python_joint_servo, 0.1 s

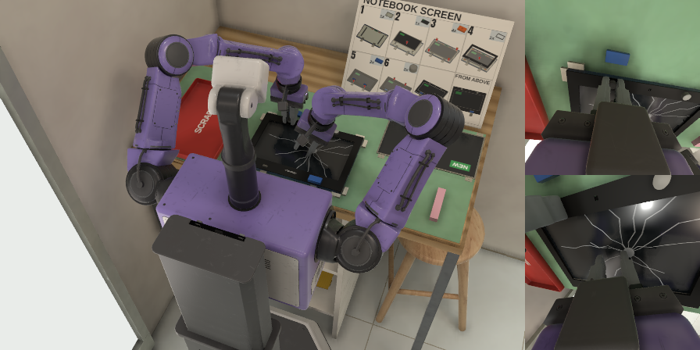R joints 137 19 47 113 -28 -47 71, 422 2 36, 2 33 -94, -2 -94 -33, 29. L joints 135 11 39 92 -19 -71 64, 513 78 37, 0 0 -100, -2 -100 0, 13. Torso joints 637. Base. Camera -566 -349 1228, 56 28 -78, 38 -92 -6
right.servo_j([2.393, 0.340, 0.822, 1.974, -0.488, -0.818, 1.235])
right.gripper.move(0.029)
left.servo_j([2.354, 0.187, 0.677, 1.605, -0.332, -1.242, 1.121])
left.gripper.move(0.013)
torso.move(0.637)
base.move(0.000, 0.000, 0.000)

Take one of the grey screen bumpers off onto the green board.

right.servo_j([2.372, 0.335, 0.813, 1.971, -0.505, -0.796, 1.224])
right.gripper.move(0.030)
left.servo_j([2.348, 0.184, 0.679, 1.593, -0.328, -1.247, 1.118])
left.gripper.move(0.000)
